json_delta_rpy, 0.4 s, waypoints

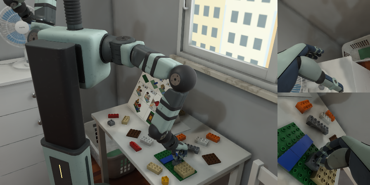R 77 -459 41, 2 -1 -100, 83 -56 2, 1, tips 12 33 104, 20 47 106, 5 46 104, -8 34 55. L 276 428 467, 0 0 -100, -100 0 0, 81, tips 13 10 103, 18 -89 104, 3 -90 105, -11 -90 102. Base. Camera -792 -671 792, 82 38 -43, 41 -91 -1

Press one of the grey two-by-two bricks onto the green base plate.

{"right": {"position": {"x": -2.0, "y": 2.9, "z": -11.3}, "rotation": {"roll": 0.3, "pitch": 0.4, "yaw": 0.2}, "grip": 0.05, "thumb": {"thumb_x": 0.1, "thumb_y": -1.6, "thumb_z": 0.5}, "index": {"index_x": -0.1, "index_y": -0.1, "index_z": 0.0}, "middle": {"middle_x": 0.8, "middle_y": 3.1, "middle_z": 1.7}, "ring": {"ring_x": 0.0, "ring_y": 0.0, "ring_z": 0.5}}, "left": {"position": {"x": -0.8, "y": 1.0, "z": -0.3}, "rotation": {"roll": -0.1, "pitch": 0.0, "yaw": 0.0}}, "base": {"forward": -0.1, "left": 0.0, "turn_left": 0.0}}
